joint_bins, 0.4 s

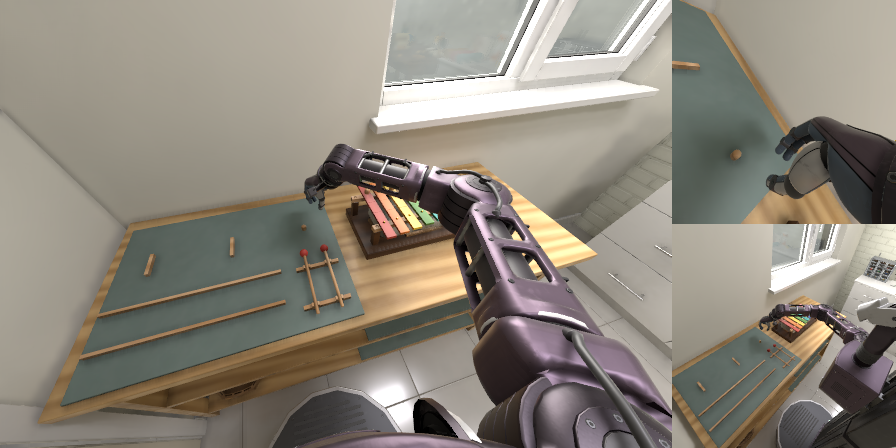R joints 81 32 -86 80 66 -54 28, 623 -73 110, 0 0 -100, 90 43 0, 26, tips 12 20 105, 20 58 105, 6 58 105, -8 34 55, -18 33 50. Torso joints 613. Base. Head -13 47. Camera 129 -20 553, 66 -15 -74, -22 -97 0

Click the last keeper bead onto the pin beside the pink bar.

115 109 127 111 127 142 110 84 128 128 128 128 128 128 128 128 128 128 128 128 128 128 128 128 128 128 128 128 128
